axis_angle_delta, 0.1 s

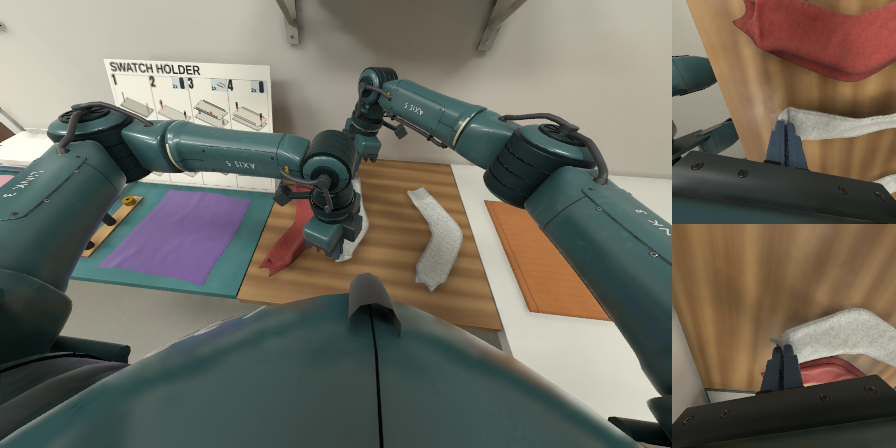R 575 30 906, -7 21 -98, -92 -39 -2, 3. L 338 37 901, -1 -4 -100, 93 -38 1, 2. Base. Camera 104 9 1282, 62 7 -78, 12 -99 0

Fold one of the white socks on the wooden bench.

right position: 0.1 -3.7 3.4; rotation: -0.84 -0.55 0.02 2.3; gripper: 0.0
left position: 0.2 -3.7 3.5; rotation: -0.73 0.68 -0.06 2.7; gripper: 0.4
base: 0.0 0.0 0.0
